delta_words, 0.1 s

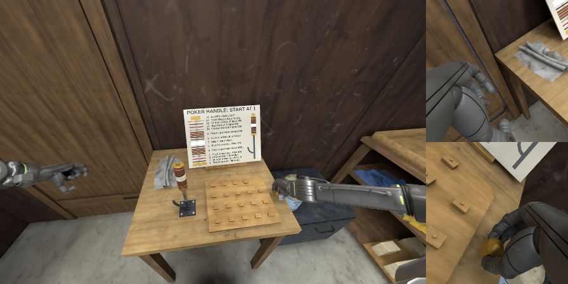R 297 597 364, 1 100 0, -7 1 100, 20, tips 12 23 104, 20 56 105, 5 56 105, -8 34 51, -18 33 46. L -457 420 298, 34 94 -2, -5 0 -100, 26, tips 13 -13 91, 13 -66 91, 6 -37 63, -8 -33 55, -18 -33 50. Base. Camera 621, 0 62 78, 100 0 0

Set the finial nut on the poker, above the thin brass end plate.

R left 27 up 30 near 1 ccw 7 close 15t501512497i499493498m500495498r500500499l501501498 L right 0 close 1t500499500i500500500m500500500r500500500l500500500 B500500500
